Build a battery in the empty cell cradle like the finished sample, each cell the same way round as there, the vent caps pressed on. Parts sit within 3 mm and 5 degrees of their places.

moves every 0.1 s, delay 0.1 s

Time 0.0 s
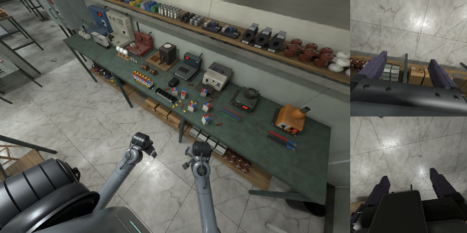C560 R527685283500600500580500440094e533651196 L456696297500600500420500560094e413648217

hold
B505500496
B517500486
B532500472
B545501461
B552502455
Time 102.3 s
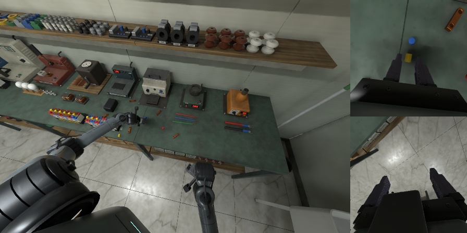C560 R529684265500600500580500440094e538653178 L431722371509590542598500479032e383628284

L500514500
L500509500500499500468
L500505500
L500503500
hold
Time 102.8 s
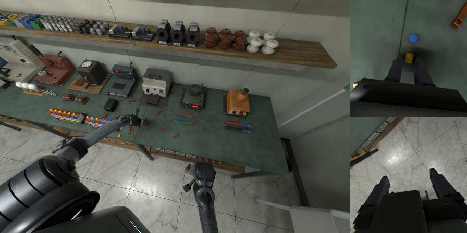C560 R529684265500600500580500440094e538653178 L431727371509590542598500480020e386630284

hold
hold
L500501500
L498490500501498499500
L495477499501494496500e486494491
L486470498502483490500e481495479
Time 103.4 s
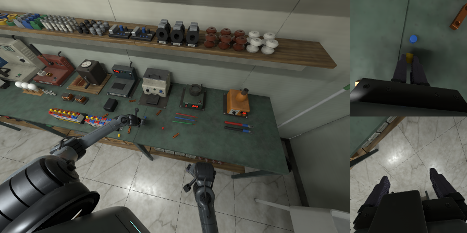C560 R530684265500600500580500440094e538653178 L431725371508590543598500482014e385629284

L476472497504471484500e481499468
L472477496504466479500e485503461
L472480496504466477500e491507459
L471482497504466477500e497509458
L471483496504467476500e503510459
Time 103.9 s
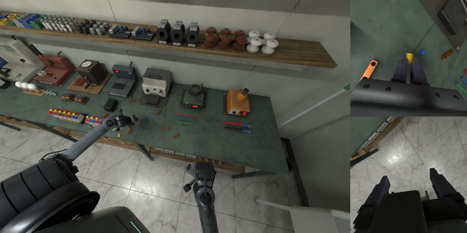C560 R529684265500600500580500440094e538653178 L417710369512583555587465535014e377629267

L471483496504468475500e508511461
L471482496504469474500e511512464
L471483496503470472500e514512468
L472483496503471471500
L472483496502472471500
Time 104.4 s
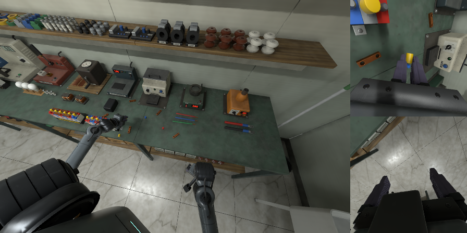C560 R529684265500600500580500440094e538653178 L401700367514572568526431568014e381635246

L472483496502473470500
L472483496502474469500
L472485496502475469500
L472489496502476468500
L472493496502477467500
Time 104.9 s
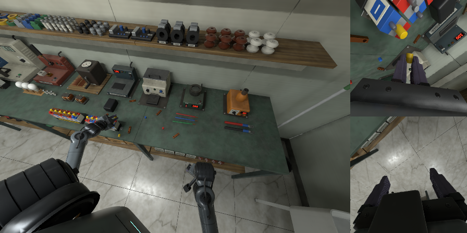C560 R529684265500600500580500440094e538653178 L386691364516560579451436559014e390641237

L472495496502478466500
L472499495501479465500
L472504495501481465500
L474509496501483467500
L483516497500489478500
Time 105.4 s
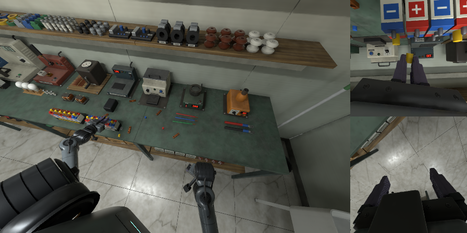C560 R529684265500600500580500440094e538653178 L372690362518547587407479530014e396644238

L492520499500495490500
L497514500500498497500
hold
L500500500500500500500
hold
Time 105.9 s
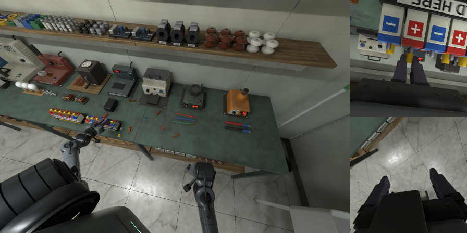C560 R529684265500600500580500440094e538653178 L367697361518542589402500520014e397645242

hold
L500502500
L500505499e503502503
L500506499
L500505500
L500503500
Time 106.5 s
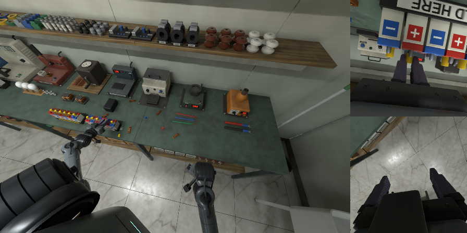C560 R529684265500600500580500440094e538653178 L367699361518542589402500520014e398645243

hold
hold
L500504499
L501508499
L501510498
L502513497
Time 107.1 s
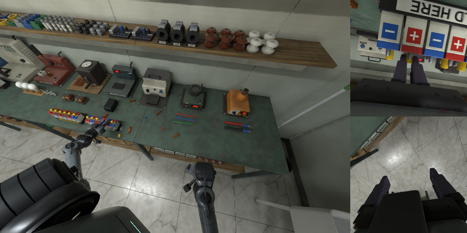C560 R529684265500600500580500440094e538653178 L367700361518541589402500520014e398645244

L502513497
L502513497
hold
hold
L501506498
L500500500
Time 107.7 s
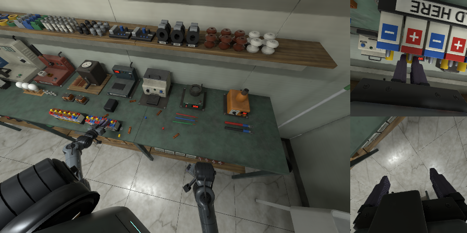C560 R529684265500600500580500440094e538653178 L367700361519539590402499520014e398645244

L500499500
L500498500
hold
hold
hold
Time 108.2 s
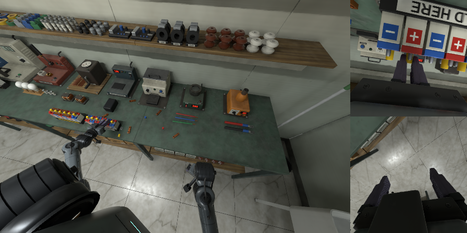C560 R530684265500600500580500440094e538653178 L367700361518542589402500520014e397645244

L500499500500500500511
hold
hold
hold
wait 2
L500499499
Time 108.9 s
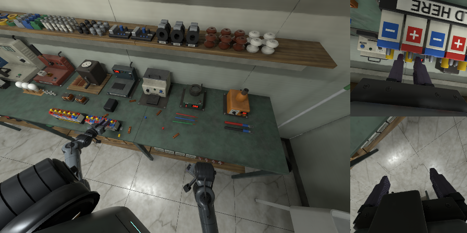C560 R529684265500600500580500440094e538653178 L367700361518542589402500520025e397645244

L500489500
L501480499498500500506
L508482491488498500500
L516490482477497501500
L523502475470495502500
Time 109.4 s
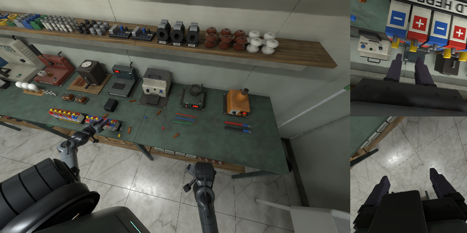C560 R529684265500600500580500440094e538653178 L369693358516553583402502518031e398645240

L525512472466494503500
L526522470465493503500e494499513
L523529471466493504500e496501523
L519537476472494505500
L513540482480495504500
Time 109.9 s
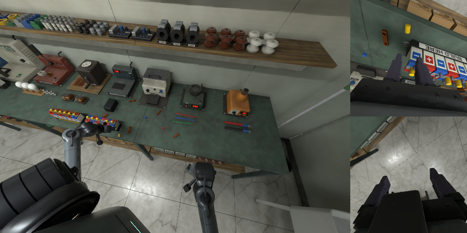C560 R529684265500600500580500440094e538653178 L382703343504592538400503503031e396644241

L508536488487497502500
L504527494493499501500
L502514498
hold
hold
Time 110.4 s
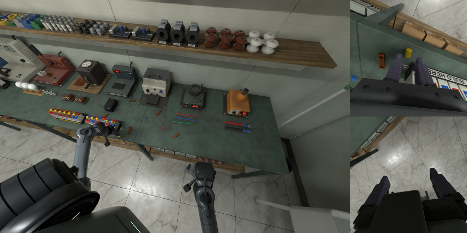C560 R529684265500600500580500440094e538653178 L385717338500597522400500499031e397645247

L500500500
L500502500
L500510500
L500517501500499500500
L500520500
L500519500
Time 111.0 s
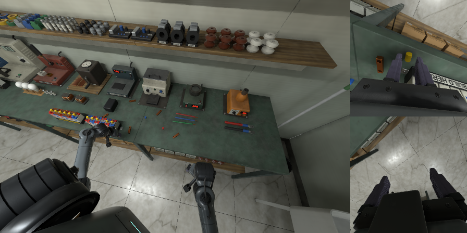C560 R529684265500600500580500440094e538653178 L385722339500597522400500498031e396645247

L499514500
L500509500500500500469
L500504500
hold
hold
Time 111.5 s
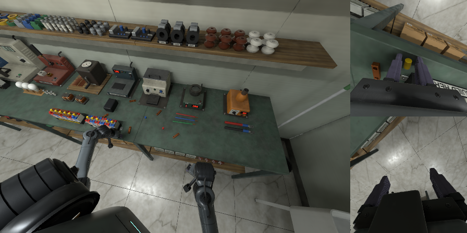C560 R529684265500600500580500440094e538653178 L385727339500598522400500498031e396645247

hold
hold
L503501500
L502490500500501500500
L500475501501502500500
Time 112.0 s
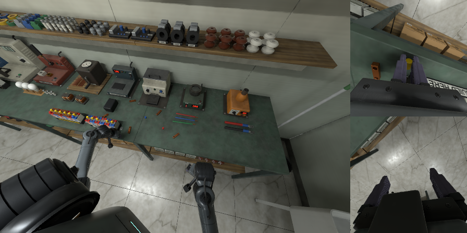C560 R529684265500600500580500440094e538653178 L385727339500598522400500498015e396645247

L496461503503507501500
L494453505505513502500
L491448508508518504500
L489450510510523505500
L487464512512529509500e482488488
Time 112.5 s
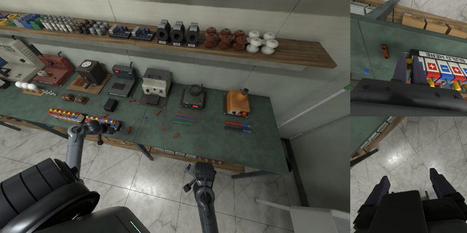C560 R530684265500600500580500440094e538653178 L382703341501595532402494521015e392643245

L486479513515532513500
L486489513517532516500
L485493513517532518500
L486494513517530521500
L486495512517529524500
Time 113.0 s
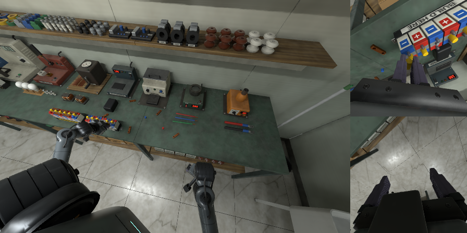C560 R529684265500600500580500440094e538653178 L375694348502583556436458565015e383636235

L487496511516528525500
L486495511516527526500
L487494511515525528500
L488495509515524529500
L489496509515523530500e493493497
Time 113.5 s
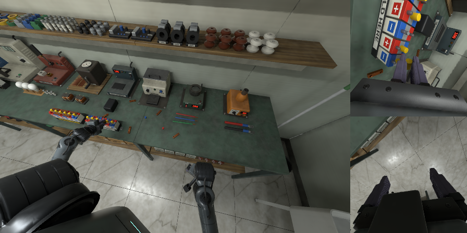C560 R529684265500600500580500440094e538653178 L368691354500564577503423564015e377628228

L489495509514522531500e493494501
L490496509513522531500
L489498508513522532500
L490499508514521532500
L491499507514519532500
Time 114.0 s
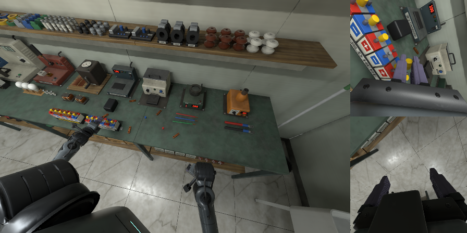C560 R529684265500600500580500440094e538653178 L362689359504543590569434528015e372623230

L492500507514518533500
L492501507514518533500
L492504507514517532500
L493508506513515530500
L496516504509510519500
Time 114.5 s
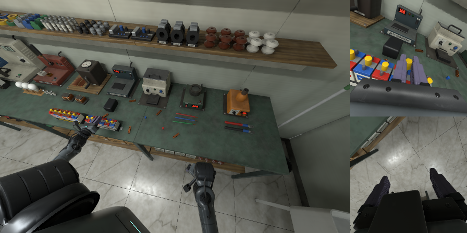C560 R529684265500600500580500440094e538653178 L358690363515526596598480490015e367621240

L498521502504504508500
L500515500
hold
hold
hold
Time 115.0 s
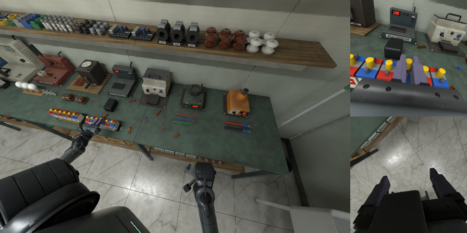C560 R529684265500600500580500440094e538653178 L356696364519521596598500480015e370626248

L500503501
L500505501
L501506500
L500506500
L500504500
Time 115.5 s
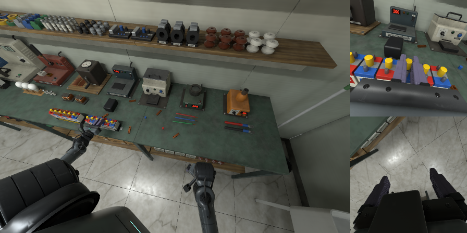C560 R529684265500600500580500440094e538653178 L357699364519520596598500480015e371627249

hold
hold
L500504499
L501508498
L502510498
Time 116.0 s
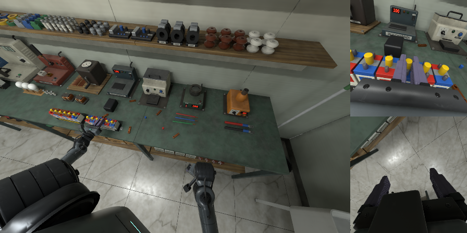C560 R529684265500600500580500440094e538653178 L357700364519520596598500480015e372628250

L502512497
L502512497
hold
hold
L501505498
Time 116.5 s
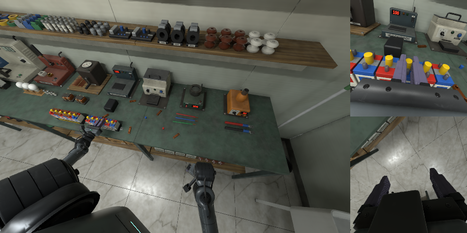C560 R529685265500600500580500440094e538653178 L357700364520518596598500480015e374629251

L500500499
L500498500
hold
hold
hold
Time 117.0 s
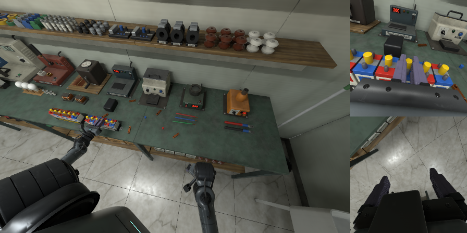C560 R530684265500600500580500440094e538653178 L357700364519521596598500480015e372628250

hold
hold
L499499500500500501510
hold
hold
hold
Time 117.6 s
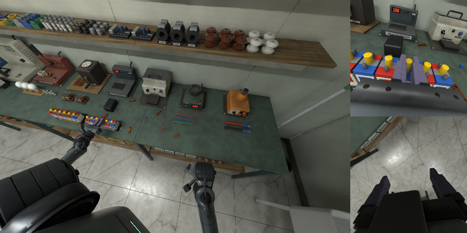C560 R530684265500600500580500440094e538653178 L357700364519521596598500480015e372627250

hold
hold
L501499499
L501488499
L501476500499498499540e490488481
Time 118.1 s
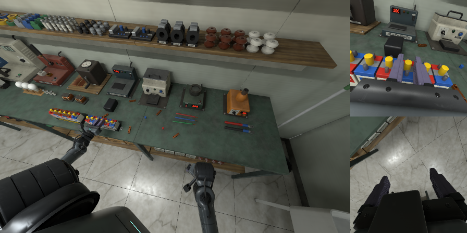C560 R530684265500600500580500440094e538653178 L357699364519521596598500480025e372627250

L506474500496488495540e494491469
L514479499494478491539
L520489497491471486500
L522496496490467483500
L524501495488466482500
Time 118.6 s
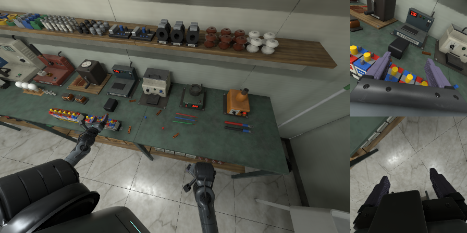C560 R529684265500600500580500440094e538653178 L363688363489531594597483517078e372625234

L526503494486467480500
L527503494484469478500e537530507
L529505493483471477500e538529516
L531508492481472476500e540527525
L532512492480474476500e545526532
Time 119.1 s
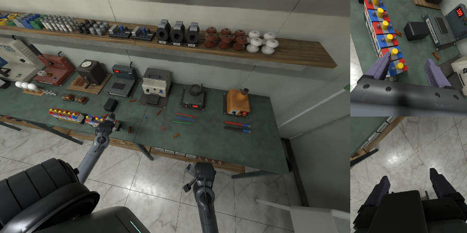C560 R529684265500600500580500440094e538653178 L378690359460566563558465573078e391641234

L534523492478477475500
L536536491476480473500
L538543491475483473500
L538544491475486474500
L528537493482490482500
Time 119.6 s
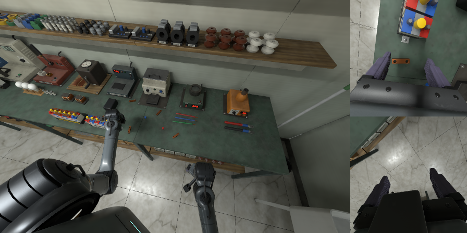C560 R530684265500600500580500440094e538653178 L397707354486598514510487599078e421652255

L516528496490495490500
L505516498495498496500
hold
hold
hold
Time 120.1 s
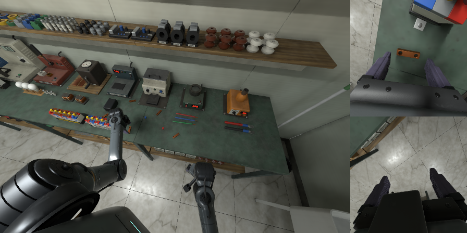C560 R529684265500600500580500440094e538653178 L404717353500600500502500600078e429651267

L500512499
L500523499
L500524498
L500520500501501500460
L500512501501500500460
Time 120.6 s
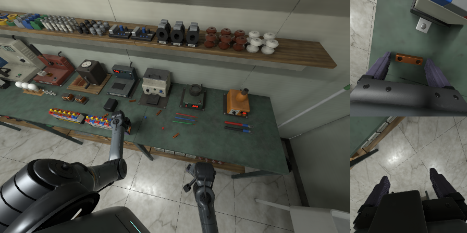C560 R529684265500600500580500440094e538653178 L404726353500600500502500600078e429651268

L500503500500500500460
hold
L500500500500500500460
L500500500500500500490
L500498500500500500490
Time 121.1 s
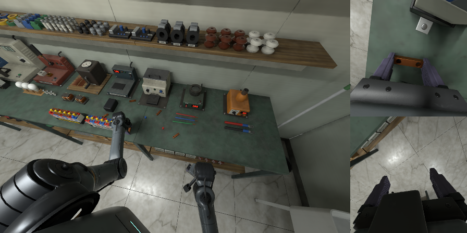C560 R529684265500600500580500440094e538653178 L404728353500600500502500600061e429651268

L500489500500499500490
L498478501500498500500
L494467503500492500500
L489459504500485500500
L484456506500480500500
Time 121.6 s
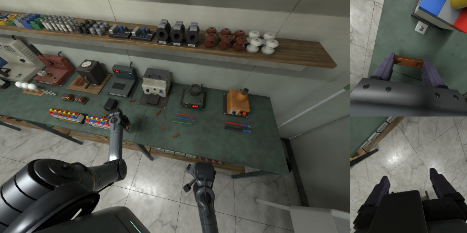C560 R529684265500600500580500440094e538653178 L402716353500600500493500600061e429651267

L480457507499476500500
L477460508499472500500
L476465509500469500500
L474477510500466500500
L473488510500464500500
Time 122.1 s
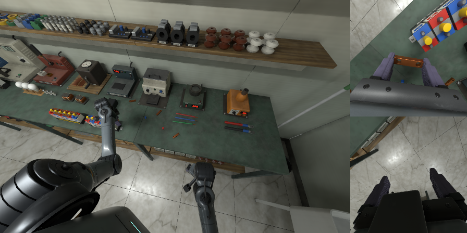C560 R529684265500600500580500440094e538653178 L390695357500600500444500583061e422650272

L472493510500464500500
L472496510500465500500
L474502510500467500500
L477508508500470501500
L486515504500482501500
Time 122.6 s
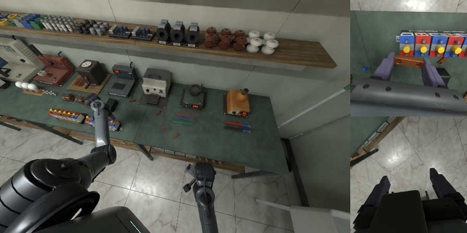C560 R529684265500600500580500440094e538653178 L375694363500600500405500530061e415644283

L495518502500494500500e503496510
L500512500500499500500
hold
hold
L500503499500499500500
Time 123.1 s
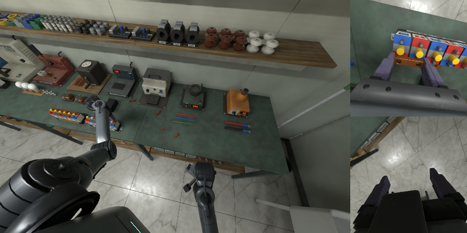C560 R529684265500600500580500440094e538653178 L373699364500600500402500519061e415642287

L500506499500498500500
L500506500
L500506501
L500508500
L500509499
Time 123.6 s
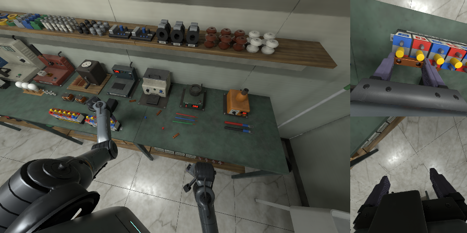C560 R529684265500600500580500440094e538653178 L373702363500600500402500518061e416642287

L500505500
hold
hold
L500502499500500500510
L500502499500500500509
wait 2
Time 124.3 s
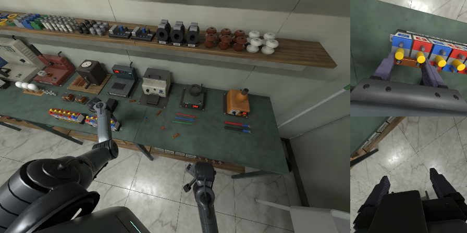C560 R529684265500600500580500440094e538653178 L373704363500600500402500518065e417642288

L500493500
L500481500
L507474499500504500508
L522476496500512500500
L539487493499519500500
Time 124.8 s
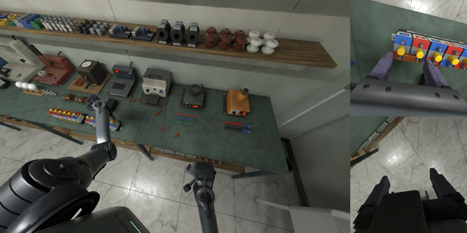C560 R529684265500600500580500440094e538653178 L374697363500600500402500520070e415643286

L549500491499524500500
L553507490500527499500
L553509490500527499500
L553509490500527500500
L553509490500527500500
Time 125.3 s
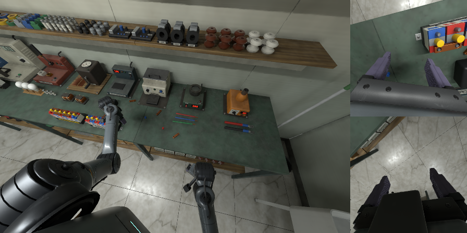C560 R529684265500600500580500440094e538653178 L396696359500600500417500556078e421649273

L553509490500527499500
L553509491500527499500
L552509491500527500500
L552509490500527500500
L553509490500527499500
